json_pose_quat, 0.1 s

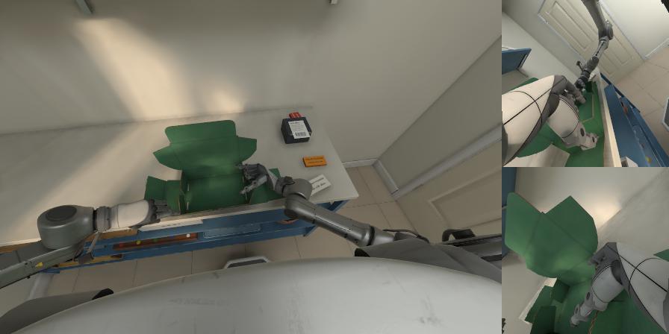R 473 -15 880, -5 99 -13, 99 4 -10, 74, tips 9 -10 133, 17 112 134, 7 47 81, -11 44 72. L 341 237 911, 22 -37 -90, -10 91 -40, 46, tips 12 -8 133, 16 -93 135, 7 -47 81, -11 -43 72. Base. Head -8 56. Camera 121 -8 1479, 55 -8 -83, -14 -99 0
{"right": {"position": [0.473, -0.015, 0.880], "rotation": [0.502, -0.545, -0.517, -0.428], "gripper": 0.074, "thumb": [0.009, -0.010, 0.133], "index": [0.017, 0.112, 0.134], "middle": [0.007, 0.047, 0.081], "ring": [-0.011, 0.044, 0.072]}, "left": {"position": [0.341, 0.237, 0.911], "rotation": [0.099, -0.072, 0.973, -0.196], "gripper": 0.046, "thumb": [0.012, -0.008, 0.133], "index": [0.016, -0.093, 0.135], "middle": [0.007, -0.047, 0.081], "ring": [-0.011, -0.043, 0.072]}, "base": [0.000, 0.000, 0.000], "head": [-0.140, 0.979]}

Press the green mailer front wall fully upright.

{"right": {"position": [0.474, -0.017, 0.879], "rotation": [0.539, -0.558, -0.484, -0.405], "index": [0.013, 0.117, 0.132], "ring": [-0.010, 0.044, 0.072]}, "left": {"position": [0.322, 0.195, 0.887], "rotation": [0.120, -0.064, 0.973, -0.186], "index": [0.017, -0.093, 0.135], "middle": [0.007, -0.047, 0.080]}, "head": [-0.140, 0.976]}
